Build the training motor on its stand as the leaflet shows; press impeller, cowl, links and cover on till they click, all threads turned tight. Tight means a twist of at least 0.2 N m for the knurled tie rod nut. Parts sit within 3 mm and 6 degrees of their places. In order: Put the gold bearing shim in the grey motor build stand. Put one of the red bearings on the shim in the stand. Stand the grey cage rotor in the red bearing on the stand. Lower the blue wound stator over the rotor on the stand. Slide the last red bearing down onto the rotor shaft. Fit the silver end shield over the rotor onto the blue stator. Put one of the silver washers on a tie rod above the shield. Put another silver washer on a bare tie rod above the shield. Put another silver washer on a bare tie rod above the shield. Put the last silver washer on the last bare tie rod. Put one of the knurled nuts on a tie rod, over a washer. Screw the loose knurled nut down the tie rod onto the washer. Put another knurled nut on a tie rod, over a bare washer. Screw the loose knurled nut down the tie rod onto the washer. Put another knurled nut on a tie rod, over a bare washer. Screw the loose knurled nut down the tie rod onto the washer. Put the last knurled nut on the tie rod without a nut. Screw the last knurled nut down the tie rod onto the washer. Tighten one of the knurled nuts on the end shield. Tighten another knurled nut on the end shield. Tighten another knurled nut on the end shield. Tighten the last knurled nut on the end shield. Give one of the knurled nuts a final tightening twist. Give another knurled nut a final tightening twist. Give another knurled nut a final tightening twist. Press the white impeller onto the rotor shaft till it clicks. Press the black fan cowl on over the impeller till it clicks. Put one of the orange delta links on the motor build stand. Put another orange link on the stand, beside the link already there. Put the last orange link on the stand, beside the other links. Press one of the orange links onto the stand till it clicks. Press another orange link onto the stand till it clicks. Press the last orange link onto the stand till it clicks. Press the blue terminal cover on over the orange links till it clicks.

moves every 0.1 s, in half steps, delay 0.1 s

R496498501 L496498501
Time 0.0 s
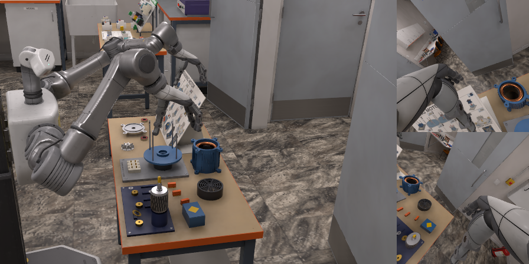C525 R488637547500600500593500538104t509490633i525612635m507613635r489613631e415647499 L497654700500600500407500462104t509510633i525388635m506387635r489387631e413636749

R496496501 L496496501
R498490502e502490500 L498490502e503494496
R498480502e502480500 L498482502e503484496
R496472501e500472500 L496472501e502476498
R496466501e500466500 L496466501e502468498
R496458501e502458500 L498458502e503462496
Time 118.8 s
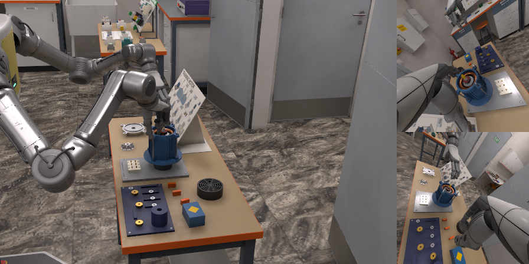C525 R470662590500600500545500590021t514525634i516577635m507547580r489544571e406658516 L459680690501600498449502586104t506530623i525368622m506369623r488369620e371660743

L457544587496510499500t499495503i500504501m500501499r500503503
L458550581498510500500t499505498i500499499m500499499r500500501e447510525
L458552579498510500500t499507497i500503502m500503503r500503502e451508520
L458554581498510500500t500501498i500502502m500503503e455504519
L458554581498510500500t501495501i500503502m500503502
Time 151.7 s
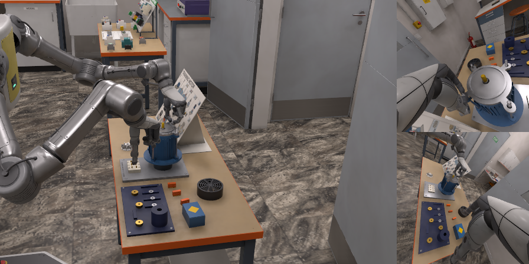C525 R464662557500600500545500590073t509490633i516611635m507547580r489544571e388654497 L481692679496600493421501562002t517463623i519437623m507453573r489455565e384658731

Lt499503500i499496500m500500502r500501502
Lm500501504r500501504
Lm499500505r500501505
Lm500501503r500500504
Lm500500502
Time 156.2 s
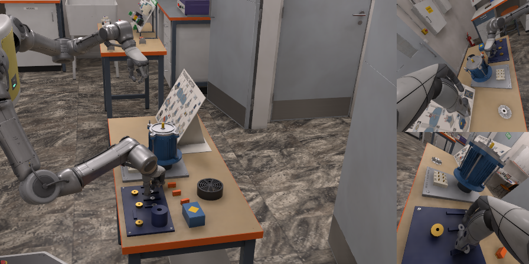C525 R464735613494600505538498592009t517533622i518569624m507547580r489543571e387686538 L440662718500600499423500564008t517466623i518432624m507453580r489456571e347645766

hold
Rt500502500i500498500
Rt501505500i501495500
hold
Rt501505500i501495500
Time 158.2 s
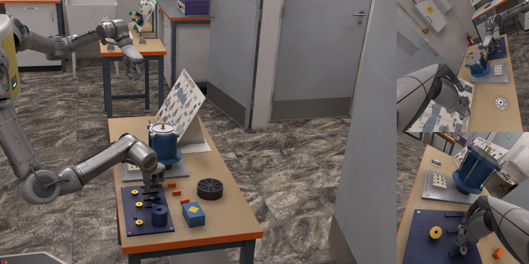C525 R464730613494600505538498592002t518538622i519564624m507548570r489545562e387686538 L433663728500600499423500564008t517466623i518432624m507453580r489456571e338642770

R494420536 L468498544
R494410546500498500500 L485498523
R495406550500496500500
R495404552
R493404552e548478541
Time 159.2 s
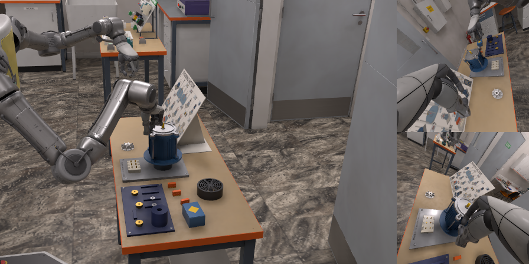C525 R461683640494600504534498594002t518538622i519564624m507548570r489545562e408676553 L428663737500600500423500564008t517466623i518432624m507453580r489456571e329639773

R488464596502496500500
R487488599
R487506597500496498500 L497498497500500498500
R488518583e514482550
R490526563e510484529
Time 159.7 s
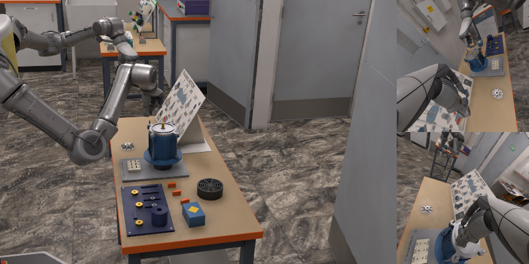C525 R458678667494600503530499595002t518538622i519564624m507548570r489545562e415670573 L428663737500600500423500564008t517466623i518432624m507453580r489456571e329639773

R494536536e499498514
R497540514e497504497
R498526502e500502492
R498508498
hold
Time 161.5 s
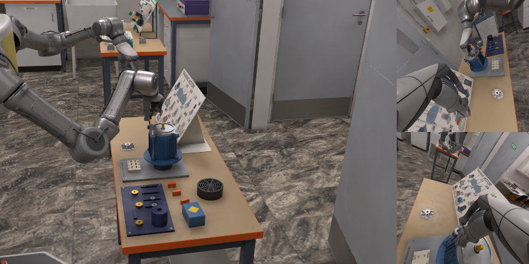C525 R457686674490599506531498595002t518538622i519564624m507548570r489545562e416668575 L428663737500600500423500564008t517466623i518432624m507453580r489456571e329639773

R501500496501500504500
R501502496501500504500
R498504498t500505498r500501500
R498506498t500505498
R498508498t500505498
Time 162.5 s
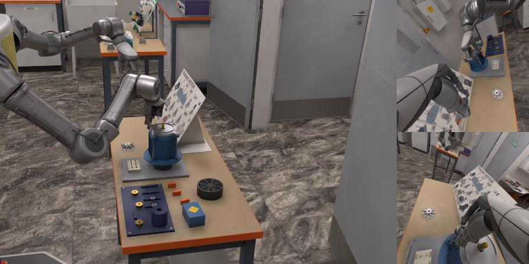C525 R458690674486599506531498595002t518538622i519564624m507548570r489546562e415669575 L428663737500600500423500564008t517466623i518432624m507453580r489456571e329639773

R498508498t500505498
R498504498t500505498
Rt500505498
Rt500505498
Rt500505498
Rt500504499i501496499
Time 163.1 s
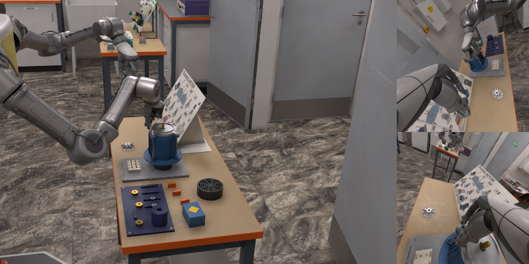C525 R458692674486599506531498595002t518538622i519564624m507548570r489546562e415670575 L428663737500600500423500564008t517466623i518432624m507453580r489456571e329639773

Rt500501500i500499500
Rt500499500i500501500
hold
Rt500499500i500501500
Rt499497500i499503500m500499503r500499502
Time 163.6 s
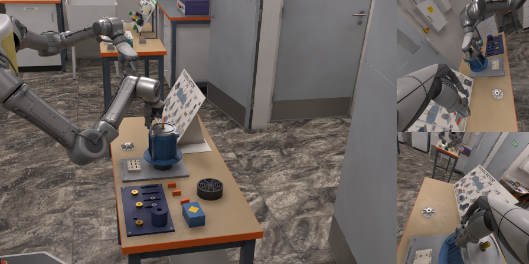C525 R458692674486599506531498595003t518538622i519564624m507548570r489546562e415670575 L428663737500600500423500564008t517466623i518432624m507453580r489456571e329639773

Rt499496500i499504500m500499505r500498504
hold
Ri500501500m500500504r500499504
Rm500500504r500499504
R498494498m500500504r500500504
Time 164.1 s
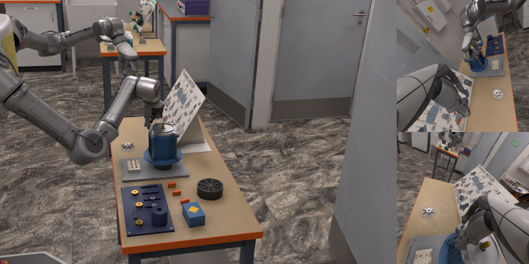C525 R458692674486599506531498595008t517534622i518568624m507547576r489544567e415670575 L428663737500600500423500564008t517466623i518432624m507453580r489456571e329639773

R498474498r500500503
R497454493t500499500i500501500m500500502
R500446482
R501448467
R506466444
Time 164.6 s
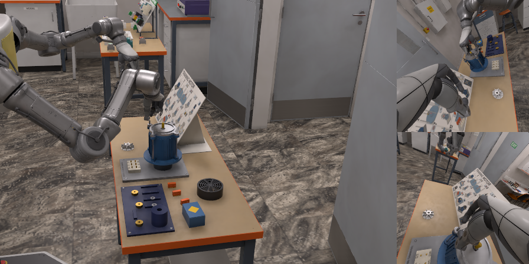C525 R458683672487599506531498595009t517533622i518569624m507547580r489544571e417667574 L428663737500600500423500564008t517466623i518432624m507453580r489456571e329639773

R508486424500502498500
R510498408
R510504398498502498500
R510514396498504498500
R509524400
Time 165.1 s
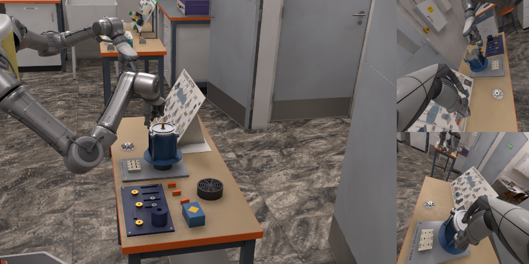C525 R461681649489599506533497595009t517533622i518569624m507547580r489544571e416668558 L428663737500600500423500564008t517466623i518432624m507453580r489456571e328639773

R509540404498502500500e465518433
R509552410498502498500
R507564420498502498500
R506572426498504498500
R507578428498504498500
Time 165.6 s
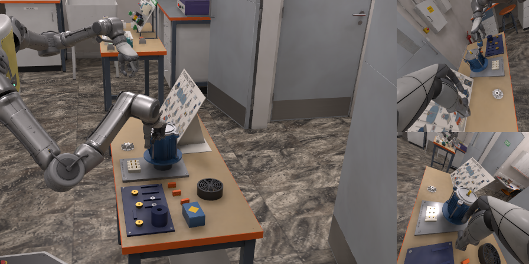C525 R463695626491599506535498594009t517533622i518569624m507547580r489544571e406673539 L428663737500600500423500564008t517466623i518432624m507453580r489456571e328639773

R507578430498502498500
R505578429498502498500
R505578431498504498500
R505574440
R504568452501502496500
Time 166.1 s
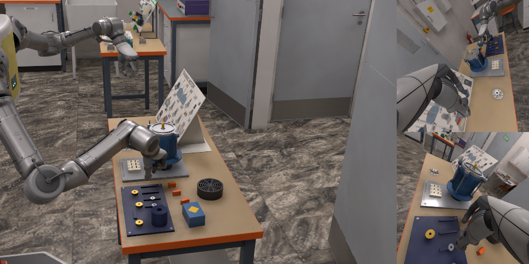C525 R465716607493600505538498593009t517533622i518569624m507547580r489544571e394677528 L428663737500600500423500564008t517466623i518432624m507453580r489456571e328639773

R502558470
R499548485
R498526498498500500500
hold
R498498500
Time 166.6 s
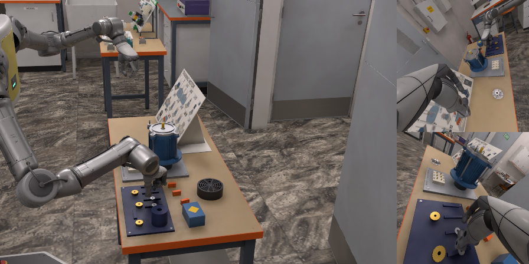C525 R466728602494600505538498592009t517533622i518569624m507547580r489544571e389679526 L428663737500600500423500564008t517466623i518432624m507453580r489456571e329639773

hold
hold
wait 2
R498512500
R498526500500502500500
R498530500
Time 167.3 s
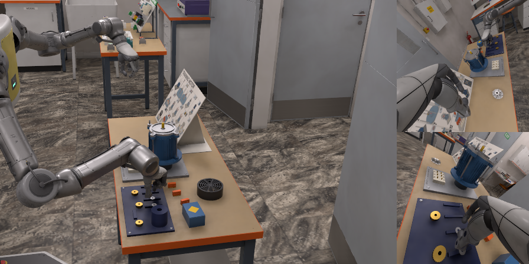C525 R466730602494600505538498592009t517533622i518569624m507547580r489544571e389679527 L428663737500600500423500564008t517466623i518432624m507453580r489456571e329639773

R498526500
R498514498
hold
hold
R498498500t500502500i500497500
Rt501505500i500494500
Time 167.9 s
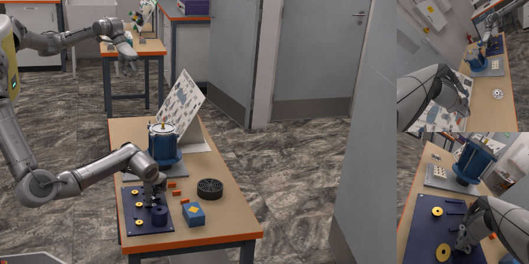C525 R466735602494600505539498592009t517533622i518569624m507547580r489544571e388681528 L428663737500600500423500564008t517466623i518432624m507453580r489456571e329639773

Rt501505500
Rt501505500i501494500
Rt500502500i501494500
Rt500503499i500497498
R498500498t501506498i501495497m500500497r500500497
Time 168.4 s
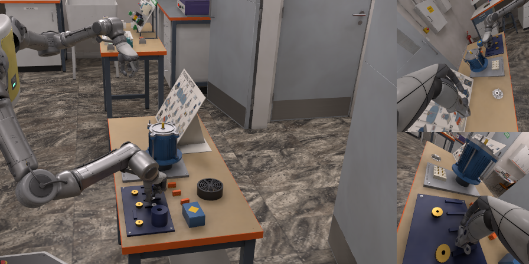C525 R466735602494600505539498592002t517537623i519562625m507547580r489544571e388681528 L428663737500600500423500564008t517466623i518432624m507453580r489456571e329639773

Ri501496497
Rt501507498i501495498m500500496r500500497
Rm500500497r500500497
Rt501506498m500500497r500500497
Rm500500497r500501497
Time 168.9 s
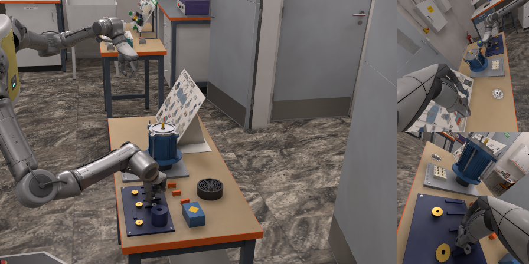C525 R466735602494600505539498592001t517538623i519562624m507547575r489544566e388681528 L428663737500600500423500564008t517466623i518432624m507453580r489456571e329639773

hold
Rm500500497r500501498
R498492498
R498482500m500501498r500501498e501500504
R500470500
R501462504
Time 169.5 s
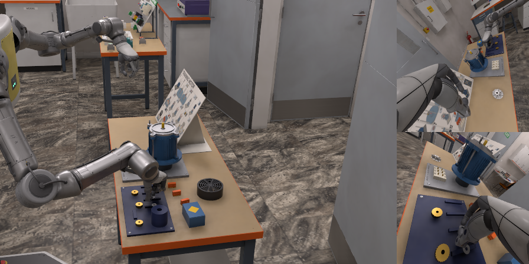C525 R466733602494600505539498592001t518538622i519563624m507548570r489545563e388680528 L428663737500600500423500564008t517466623i518432624m507453580r489456571e329639773

R506452520500498500500
R511442535
R518434551500498500500
R522428560500496500500
R523424564500496500500
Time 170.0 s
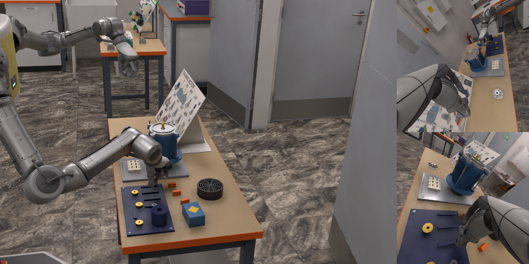C525 R469720609494600505538498593001t518538622i519563624m507548570r489546562e395678531 L428663737500600500423500564008t517466623i518432624m507453580r489456571e329639772

R521424564500496500500
R521424562
R523424564502496500500
R523426564
R523426562500496500500
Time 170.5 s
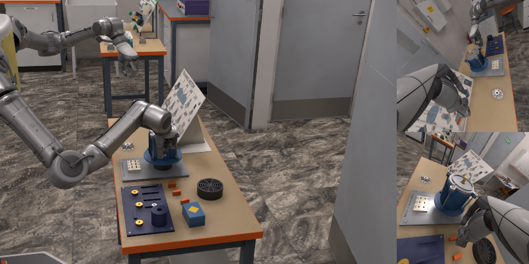C525 R475700627494600504534498594001t518538622i519563624m507548570r489546562e410671543 L428663737500600500423500564008t517466623i518432624m507453580r489456571e328639773

R522426560
R522428560500498498500
R521444564502496498500
R521462564
R520488558
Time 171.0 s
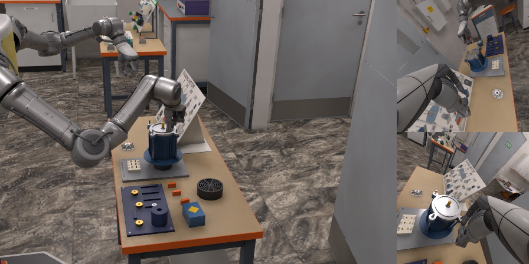C525 R482682645494600504531498595001t518538622i519563624m507548570r489546562e423660558 L428663737500600500423500564008t517466623i518432624m507453580r489456571e328639773

R518508549500498498500
R510524529
R504532511
R498524500
hold
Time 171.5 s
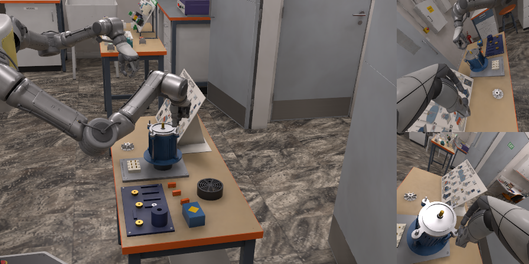C525 R486685656494600504530498595001t518538622i519563624m507548570r489546562e425657568 L428663737500600500423500564008t517466623i518432624m507453580r489456571e328639773

hold
R498498498500500500500 L498498498
hold
hold
hold
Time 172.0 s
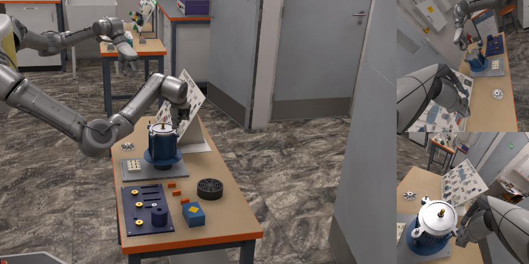C525 R486686656494600504530498595001t518538622i519563624m507548570r489546562e425658568 L428663737500600500423500564008t517466623i518432624m507453580r489456571e328639773

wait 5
R499496496500500502500
R499496496497500503500
R498498498497500503500
R496500499499500504500
R498498498499500504500
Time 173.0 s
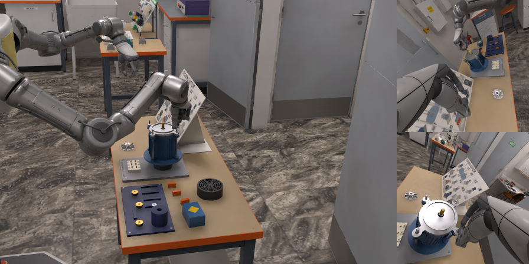C525 R486686656492600503530500595001t518538622i519563624m507548570r489546562e426657569 L428663737500600500423500564008t517466623i518432624m507453580r489456571e328639773

R498498498497500503500
R498498498497500503500
R498498498497500503500
R498498498499500504500
R498498498499500504500
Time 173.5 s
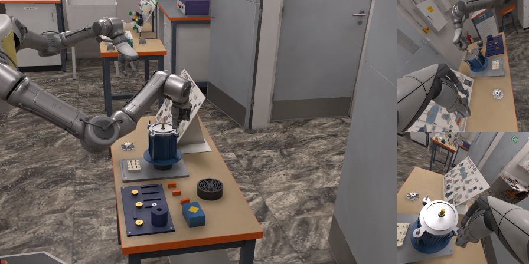C525 R486686656488599500530503595001t518538622i519563624m507548570r489546562e427655570 L428663737500600500423500564008t517466623i518432624m507453580r489456571e328639773

R498498498499500504500
R498498498497500503500
R498498498497500503500
R497498497497500503500
R497500497499500504500
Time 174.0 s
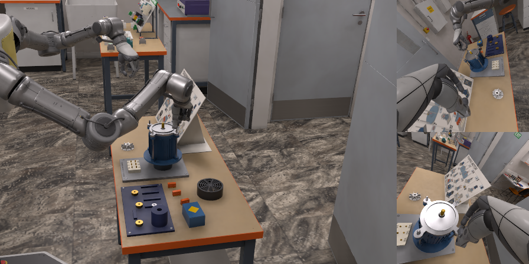C525 R486686656485599499530506595001t518538622i519563624m507548570r489546562e428654571 L428663737500600500423500564008t517466623i518432624m507453580r489456571e328639773

R498500498499500504500
R498498498499500504500
R498498498497500503500
R498498498497500503500
R498498498497500503500
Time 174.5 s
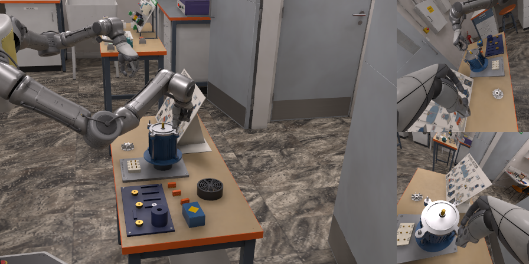C525 R486686656481598497530509595001t518538622i519563624m507548570r489546562e429652573 L428663737500600500423500564008t517466623i518432624m507453580r489456571e328639773

R498498498499500504500
R497500497499500504500
R497500497497500503500
R498504498
R498506498
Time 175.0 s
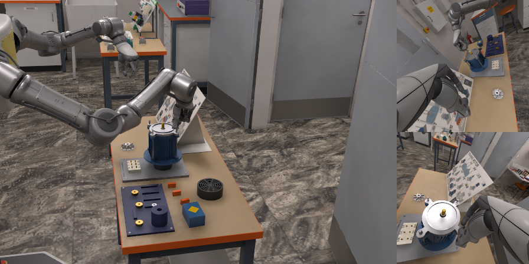C525 R486687656477597495529512595001t518538622i519563624m507548570r489546562e429651574 L428663737500600500423500564008t517466623i518432624m507453580r489456571e328639773

R498508498
R499510496
R499512496
R497510497
R497508497
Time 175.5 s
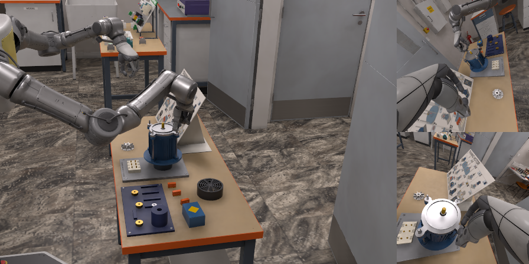C525 R486689656477597494529512595001t518538622i519563624m507548570r489546562e429652575 L428663737500600500423500564008t517466623i518432624m507453580r489456571e328639773

R497508497
R499508496
hold
hold
R497498497
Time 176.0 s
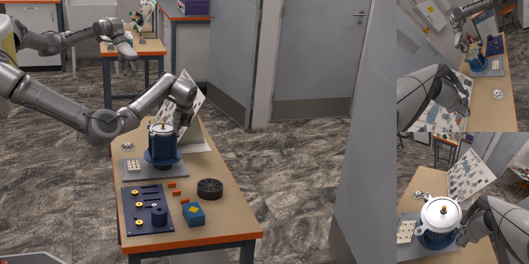C525 R486692656477597494529512595001t518538622i519563624m507548570r489546562e428652575 L428663737500600500423500564008t517466623i518432624m507453580r489456571e328639773

hold
Rt502505498i501495498
Rt501502499i500498499
Rt500499500i500501500
hold
Ri500501500
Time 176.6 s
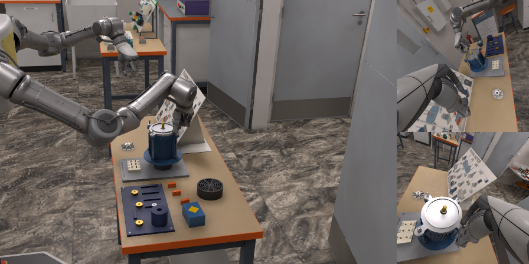C525 R486692656477597494529512595002t518538622i519563624m507548570r489546562e428653575 L428663737500600500423500564008t517466623i518432624m507453580r489456571e328639773

Rt500498500i500502500
Rt500497500i500503500
Rt499496500i499505500
Ri499505500
Rt500499500m500499503r500499503
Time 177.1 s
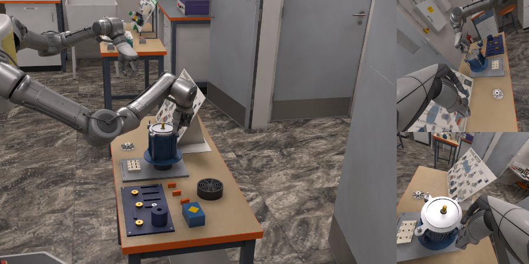C525 R486692656477597494529512595008t517534622i518568624m507548570r489546562e428653575 L428663737500600500423500564008t517466623i518432624m507453580r489456571e328639773

Ri500500499m500499506r500499505
R499482496i500499500m499500507r500498507
R497460495t500499500m499500506r500499505
R494452482502502500500m500500502r500499504
R489458465502502498500m500500502
